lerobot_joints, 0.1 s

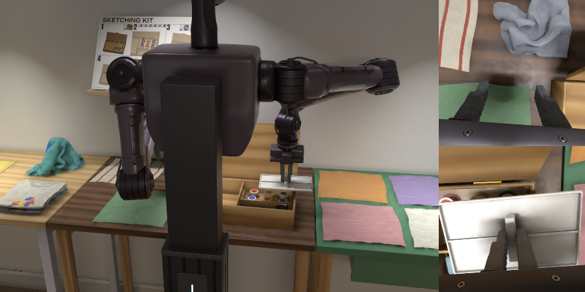R joints 89 62 -117 131 -66 -24 154, 321 -224 121, 9 0 -100, 2 -100 0, 11. L joints -24 -7 6 134 -21 -90 9, 383 215 144, 34 -2 -94, -5 -100 0, 60. Torso joints 819. Base. Camera -1165 -255 814, 92 16 -36, 17 -99 -1
{"right_j1.pos": 88.6, "right_j2.pos": 62.3, "right_j3.pos": -117.2, "right_j4.pos": 131.5, "right_j5.pos": -66.1, "right_j6.pos": -23.8, "right_j7.pos": 153.6, "right_grip.pos": 10, "left_j1.pos": -23.6, "left_j2.pos": -7.1, "left_j3.pos": 5.9, "left_j4.pos": 133.9, "left_j5.pos": -20.9, "left_j6.pos": -89.9, "left_j7.pos": 8.9, "left_grip.pos": 54, "t1.pos": 819.3, "forward.pos": 0.0, "left.pos": 0.0, "turn_left.pos": 0.0}

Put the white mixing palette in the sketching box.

{"right_j1.pos": 87.0, "right_j2.pos": 53.2, "right_j3.pos": -115.7, "right_j4.pos": 130.1, "right_j5.pos": -67.2, "right_j6.pos": -23.9, "right_j7.pos": 163.9, "right_grip.pos": 7, "left_j1.pos": -23.6, "left_j2.pos": -7.0, "left_j3.pos": 5.6, "left_j4.pos": 134.2, "left_j5.pos": -20.1, "left_j6.pos": -90.3, "left_j7.pos": 8.4, "left_grip.pos": 54, "t1.pos": 817.6, "forward.pos": -0.1, "left.pos": 0.1, "turn_left.pos": 0.0}
